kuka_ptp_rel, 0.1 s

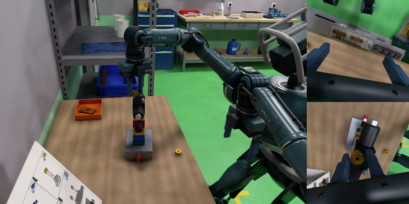R joints 133 22 -128 58 -48 97 101, 548 -218 259, 0 0 -100, -97 -25 0, 33. L joints 105 32 -68 124 118 -106 98, 290 94 188, 0 0 -100, 0 100 0, 110. Torso joints 251. Base. Camera 734 556 646, -28 -83 -48, -95 30 3

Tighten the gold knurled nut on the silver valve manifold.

R: PTP_REL {A1 0.02, A2 0.05, A3 0.00, A4 0.06, A5 -0.01, A6 -0.01, A7 0.01}
R: GRIP(36.3)
